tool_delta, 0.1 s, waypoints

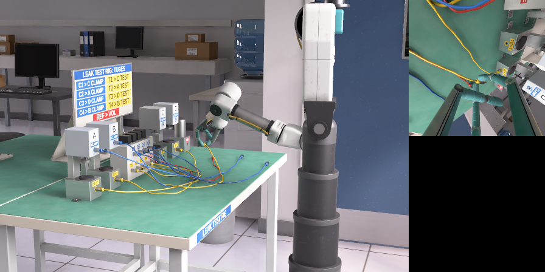R 4 479 2378, -28 75 60, -33 -66 68, 37, tips 0 53 154, 10 3 198, -11 4 199. Base. Camera 562, 0 18 98, 100 0 0

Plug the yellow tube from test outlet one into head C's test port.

R534514513500521476485t500500500i493499498m508498497
